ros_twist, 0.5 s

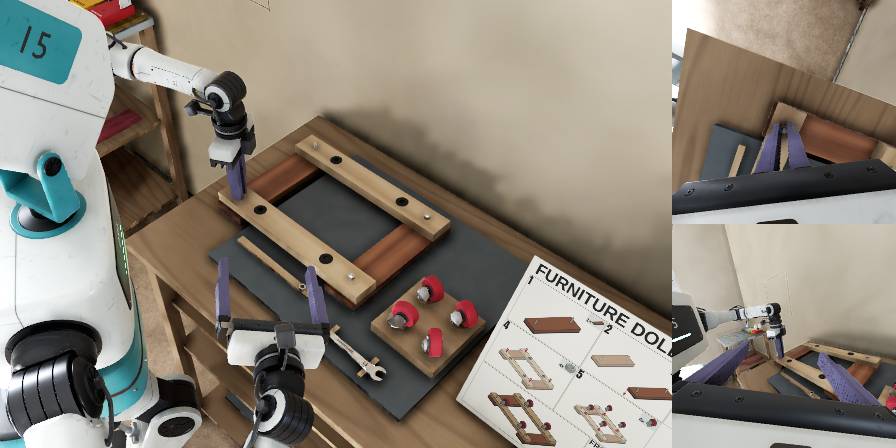R 353 -68 255, 15 99 -7, 94 -16 -29, 128. L 372 333 58, 0 0 -100, 53 84 0, 12. Base. Camera 247 -741 1076, 21 65 -73, 95 -30 1

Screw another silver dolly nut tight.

right_twist: {linear: {x: 0.000, y: 0.000, z: 0.000}, angular: {x: 0.00, y: 0.00, z: 0.00}}
right_gripper: {position: 0.128}
left_twist: {linear: {x: 0.000, y: -0.002, z: 0.001}, angular: {x: 0.00, y: 0.00, z: 0.22}}
left_gripper: {position: 0.027}
cmd_vel: {linear: {x: 0.000, y: 0.000}, angular: {z: 0.000}}
